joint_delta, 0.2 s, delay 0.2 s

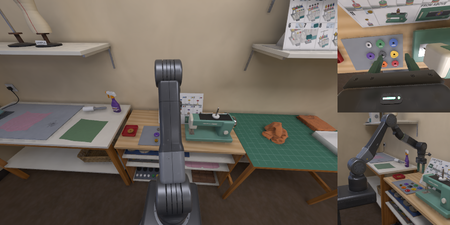R joints -7 47 71 0 62 6, 640 9 191, 0 0 -100, 2 -100 0, 63. Torso joints 482. Base. Camera -82 6 776, 79 5 -62, 7 -100 0

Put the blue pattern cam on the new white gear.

R498587523499391507500
